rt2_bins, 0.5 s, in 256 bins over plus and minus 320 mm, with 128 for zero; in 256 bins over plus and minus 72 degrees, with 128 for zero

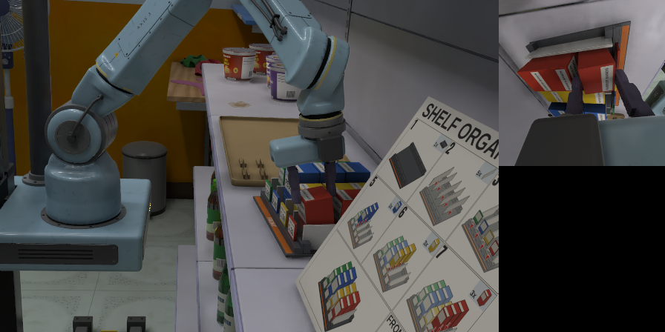R 472 -327 93, 18 1 -98, -98 -10 -18, 43. Base. Camera 251 -1193 413, 11 94 -31, 99 -10 6

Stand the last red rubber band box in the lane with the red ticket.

0 129 128 128 128 128 128 78 128 128 128
